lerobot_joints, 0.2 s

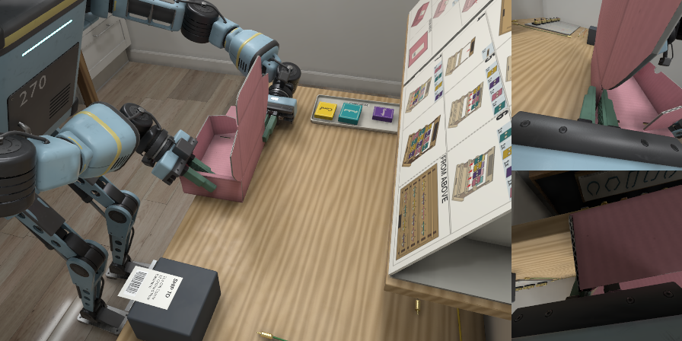R joints 118 29 -115 119 26 -76 -72, 549 -102 42, 78 3 -63, -3 100 1, 17. L joints 94 28 -87 50 -16 68 -105, 612 87 38, -7 -98 -20, -100 7 0, 6. Torso joints 414. Base. Camera 838 -690 682, -22 69 -69, 96 27 -3
{"right_j1.pos": 117.9, "right_j2.pos": 29.4, "right_j3.pos": -115.4, "right_j4.pos": 119.1, "right_j5.pos": 25.8, "right_j6.pos": -75.8, "right_j7.pos": -72.4, "right_grip.pos": 15, "left_j1.pos": 93.8, "left_j2.pos": 27.6, "left_j3.pos": -87.1, "left_j4.pos": 50.0, "left_j5.pos": -16.1, "left_j6.pos": 67.9, "left_j7.pos": -105.2, "left_grip.pos": 5, "t1.pos": 413.8, "forward.pos": 0.0, "left.pos": 0.0, "turn_left.pos": 0.0}

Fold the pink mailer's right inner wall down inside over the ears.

{"right_j1.pos": 118.2, "right_j2.pos": 26.7, "right_j3.pos": -116.5, "right_j4.pos": 117.9, "right_j5.pos": 26.9, "right_j6.pos": -78.7, "right_j7.pos": -74.2, "right_grip.pos": 9, "left_j1.pos": 93.8, "left_j2.pos": 27.4, "left_j3.pos": -87.1, "left_j4.pos": 49.8, "left_j5.pos": -16.1, "left_j6.pos": 68.0, "left_j7.pos": -105.3, "left_grip.pos": 0, "t1.pos": 413.8, "forward.pos": 0.1, "left.pos": 0.0, "turn_left.pos": 0.0}
